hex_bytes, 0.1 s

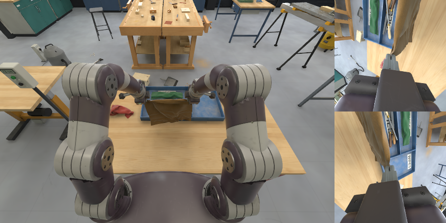R 136 576 540, -4 88 47, -1 -47 88, 2. L -136 576 536, 4 88 47, 0 47 -88, 2. Base. Head 0 52. Camera 1678, 0 79 61, 100 0 0

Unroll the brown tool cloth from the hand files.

800800800800800800FFF800800800800800800FFF800800800800800
